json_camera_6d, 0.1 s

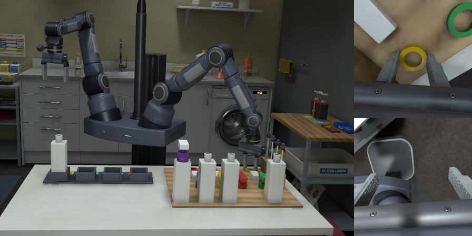R -564 -182 1958, -5 97 22, -91 -13 39, 110. L 324 224 1874, -4 97 22, -77 -17 61, 41. Base. Camera 635, 5 -97 -22
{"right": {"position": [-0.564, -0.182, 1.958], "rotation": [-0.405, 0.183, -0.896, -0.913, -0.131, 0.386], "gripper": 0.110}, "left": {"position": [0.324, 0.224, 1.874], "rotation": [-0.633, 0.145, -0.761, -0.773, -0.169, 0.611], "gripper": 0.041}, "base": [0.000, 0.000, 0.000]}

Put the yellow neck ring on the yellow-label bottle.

{"right": {"position": [-0.564, -0.182, 1.958], "rotation": [-0.405, 0.184, -0.896, -0.913, -0.130, 0.386], "gripper": 0.110}, "left": {"position": [0.324, 0.224, 1.874], "rotation": [-0.633, 0.145, -0.761, -0.773, -0.169, 0.611], "gripper": 0.033}, "base": [0.000, 0.000, 0.000]}
